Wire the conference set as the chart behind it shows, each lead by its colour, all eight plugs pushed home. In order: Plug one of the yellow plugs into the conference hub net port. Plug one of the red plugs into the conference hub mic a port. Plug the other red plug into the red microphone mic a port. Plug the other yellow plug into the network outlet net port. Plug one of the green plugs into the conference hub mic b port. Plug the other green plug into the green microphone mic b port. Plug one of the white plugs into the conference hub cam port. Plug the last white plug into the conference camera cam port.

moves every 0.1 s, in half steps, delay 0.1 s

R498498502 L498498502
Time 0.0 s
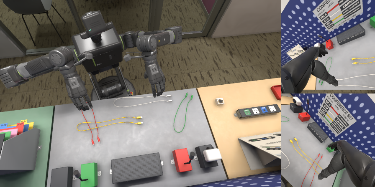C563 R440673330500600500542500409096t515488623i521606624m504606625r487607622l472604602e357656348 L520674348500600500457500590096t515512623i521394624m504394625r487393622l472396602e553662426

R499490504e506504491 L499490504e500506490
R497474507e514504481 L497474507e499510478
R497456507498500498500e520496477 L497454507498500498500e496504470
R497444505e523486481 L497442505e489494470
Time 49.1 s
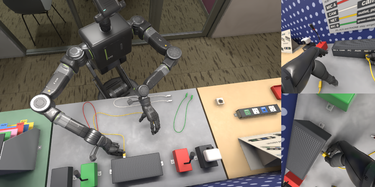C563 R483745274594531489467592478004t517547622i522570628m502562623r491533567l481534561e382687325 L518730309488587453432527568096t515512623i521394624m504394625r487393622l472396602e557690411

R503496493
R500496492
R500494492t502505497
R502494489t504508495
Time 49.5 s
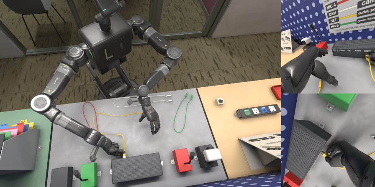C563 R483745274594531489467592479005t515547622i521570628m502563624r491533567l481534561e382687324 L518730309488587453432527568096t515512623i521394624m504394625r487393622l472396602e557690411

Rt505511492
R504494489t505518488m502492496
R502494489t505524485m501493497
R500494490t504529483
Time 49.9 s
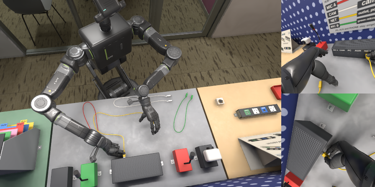C563 R484745273594531489467592479004t519545621i522568628m502560622r491533567l481534561e383687324 L518730309488587453432527568096t515512623i521394624m504394625r487393622l472396602e557690411

hold
R500494490
R499496488
hold
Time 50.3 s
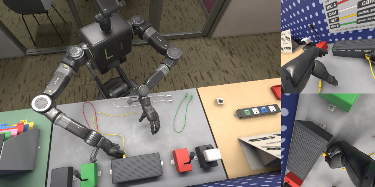C563 R484745272594531490467592478004t518547620i521570628m501562623r491533567l481534561e383687324 L518730309488587453432527568096t515512623i521394624m504394625r487393622l472396602e557690411

R499496486
R499496486
R499496486498502500500
hold
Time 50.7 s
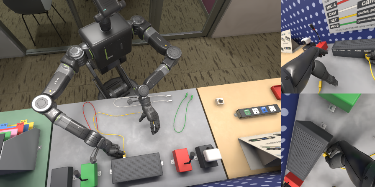C563 R484745272594531490467592479004t517547620i521570628m501563623r491533567l481534561e384688324 L518730309488587453432527568096t515512623i521394624m504394625r487393622l472396602e556690411

hold
R499494486
R497494484
R496492482
hold
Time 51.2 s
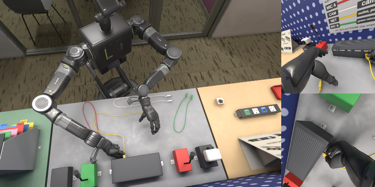C563 R484745272594532490467592479004t516547620i521570628m501563623r491533567l481534561e384688324 L518730309488587453432527568096t515512623i521394624m504394625r487393622l472396602e556690411

hold
hold
hold
R497496495
R498496498
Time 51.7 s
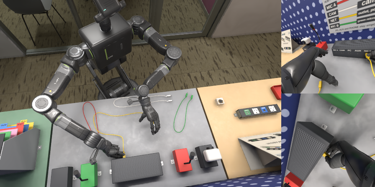C563 R483745271594532490467592479004t517548620i521570628m501563623r491533567l481534561e384688324 L518730309488587453432527568096t515512623i521394624m504394625r487393622l472396602e556690411

R498496500
R499498504
hold
hold
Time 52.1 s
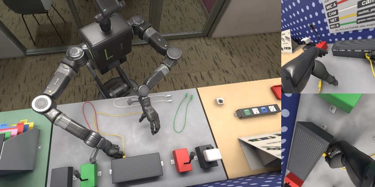C563 R483745271594531489467592478004t518548620i522570628m501563623r491533567l481534561e383688324 L518730309488587453432527568096t515512623i521394624m504394625r487393622l472396602e557690411

hold
Rt497498503i500515500m499510500
Rt496502502i500516500m500510499
Rt496505501i499517500m501508498
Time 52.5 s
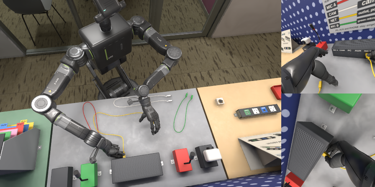C563 R483745271594531489467592478009t517548621i522576628m501567623r491533567l481534561e383687324 L518730309488587453432527568096t515512623i521394624m504394625r487393622l472396602e557690411

Rt496502500i500509499m500511499
Rt498502499i500499500m498513501
Rt500501498i501495500m498512501
Rt502500496m498509501
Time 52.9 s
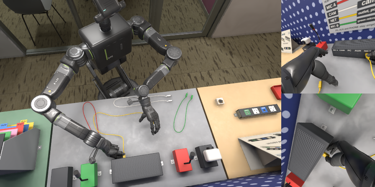C563 R483745271594531488467592478021t514548623i522587628m501580623r491533567l481534561e383687324 L518730309488587453432527568096t515512623i521394624m504394625r487393622l472396602e557690411

Rt504499496m497511500
Rt505498496i500499500m496513500
Rt502498501i500499500m495515500
Rt499499503i500498500m495515499
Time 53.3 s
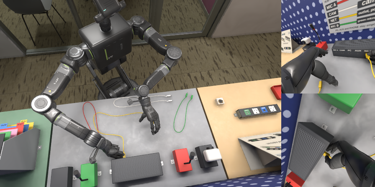C563 R483744271594531488467592478022t519547618i522584628m500584623r491533567l481534561e383687324 L518730309488587453432527568096t515512623i521394624m504394625r487393622l472396602e557690411

Rm495515499
Rt498501502i501497501m496514499
R490504508m497512499
R476500513i501499500m499510499
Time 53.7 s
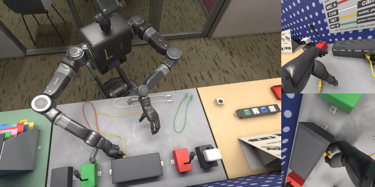C563 R484744271594531488467592477023t517547622i522582629m498587624r491533567l481534561e383687324 L518730309488587453432527568096t515512623i521394624m504394625r487393622l472396602e557690411

R466490522m500508500
R462478531i500502500m501505500
R467458546m502499500
R478438560i499502499m503493500
